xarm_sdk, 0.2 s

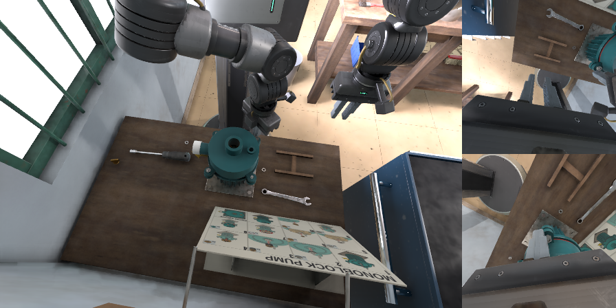R 394 50 160, -1 0 -100, 80 59 -1, 0. L 408 259 282, 0 0 -100, -11 -99 0, 19. Base. Camera 770 -37 758, -45 1 -89, -1 100 1
right.set_servo_cartesian([393.6, 50.4, 160.2, -179.6, -0.2, 126.5])
right.set_gripper_position(0)
left.set_servo_cartesian([407.6, 258.9, 282.0, 179.8, 0.2, -6.1])
left.set_gripper_position(144)
base.move(0.0, 0.0, 0.0)

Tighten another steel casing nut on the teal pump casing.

right.set_servo_cartesian([402.7, 58.3, 161.1, -180.0, -0.2, 126.4])
left.set_servo_cartesian([408.4, 259.1, 281.6, 179.7, 0.3, -6.1])
base.move(0.1, 0.0, 0.0)
